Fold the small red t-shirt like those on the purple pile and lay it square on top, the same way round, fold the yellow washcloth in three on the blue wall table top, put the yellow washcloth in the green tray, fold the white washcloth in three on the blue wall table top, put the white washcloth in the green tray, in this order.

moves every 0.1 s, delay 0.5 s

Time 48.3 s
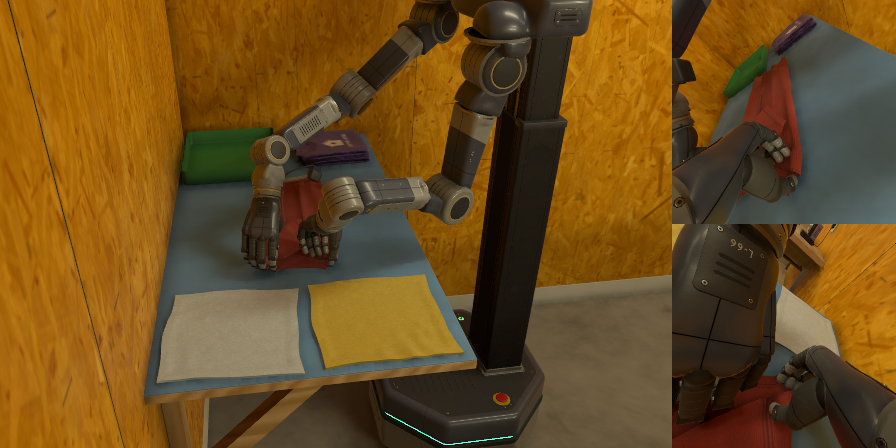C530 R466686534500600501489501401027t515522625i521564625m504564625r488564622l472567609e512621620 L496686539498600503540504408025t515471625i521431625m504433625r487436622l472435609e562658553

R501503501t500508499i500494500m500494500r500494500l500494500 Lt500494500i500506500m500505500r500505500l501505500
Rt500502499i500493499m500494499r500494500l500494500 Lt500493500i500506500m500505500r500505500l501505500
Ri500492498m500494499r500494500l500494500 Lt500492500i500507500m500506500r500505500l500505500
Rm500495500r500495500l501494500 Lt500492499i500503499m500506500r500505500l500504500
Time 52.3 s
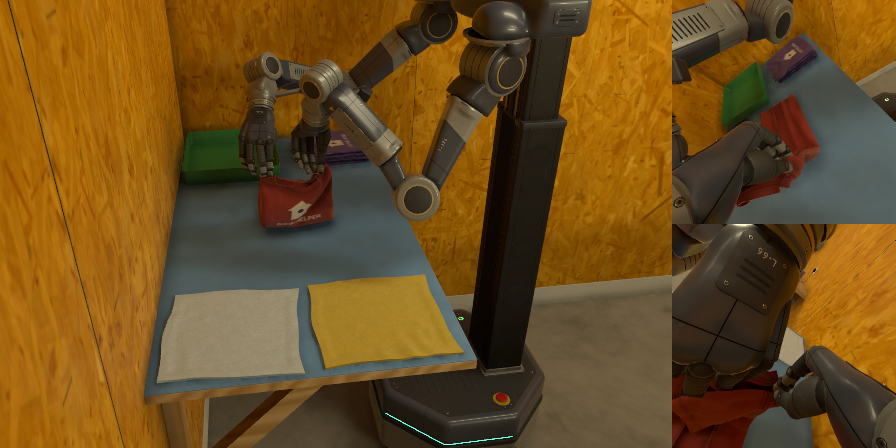C530 R462645571500599485500485401000t516540623i522548625m507548626r487547622l473549609e505631655 L492646575506598481529480406000t515453625i524441626m504442626r487450622l472448609e540645533

hold
hold
hold
hold
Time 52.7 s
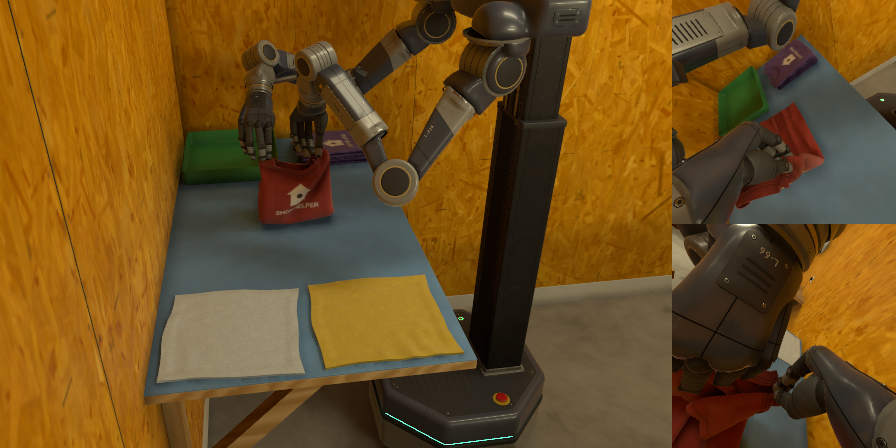C530 R460643582500598481502481402000t516540623i522548625m507548626r487547622l473549609e506633662 L490643586507596475526474407000t515453625i524441626m504442626r487450622l472448609e530636531

hold
R501500500
hold
L501499500
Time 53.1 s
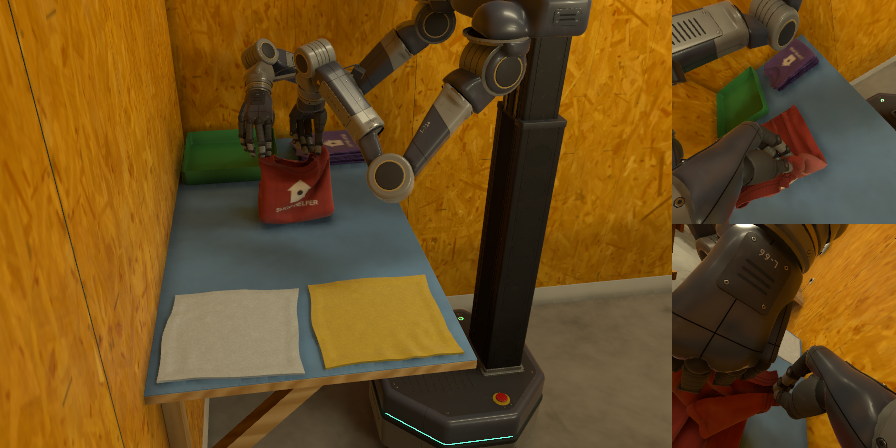C530 R460643582500598481503481402000t516540623i522548625m507548626r487547622l473549609e507633663 L490643587507597475526474407000t515453625i524441626m504442626r487450622l472448609e530636531

hold
hold
hold
R499504513498499500500 L500504512498501500500e492491498
R498508525497499500500 L498508524496502499500e484482498
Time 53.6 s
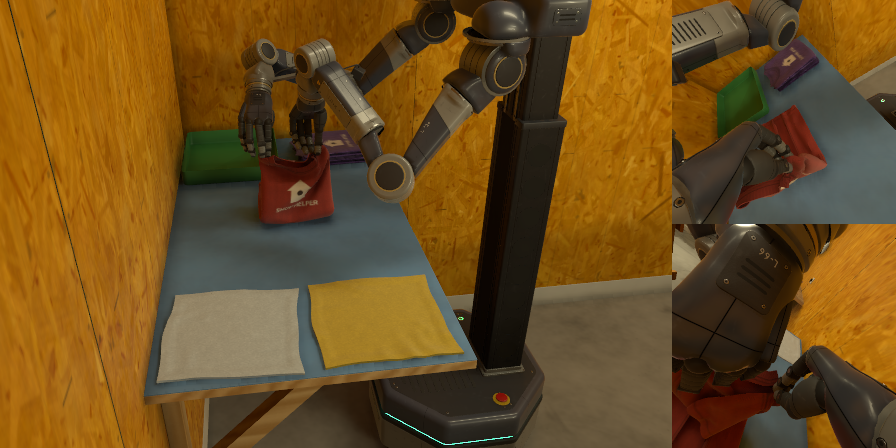C530 R460643582500598481503481402000t516540623i522548625m507548626r487547622l473549609e507633663 L490643587507597475526474407000t515453625i524441626m504442626r487450622l472448609e530636531

R497510529497498500500 L498510528495502499500e483481503
R497511528497498500500 L498511528496502499500e486488511
R498512526496498499500 L499512526496502499500
R499512524497498499500 L499513524496502499500
R499513523497498500500 L499513523496501500500
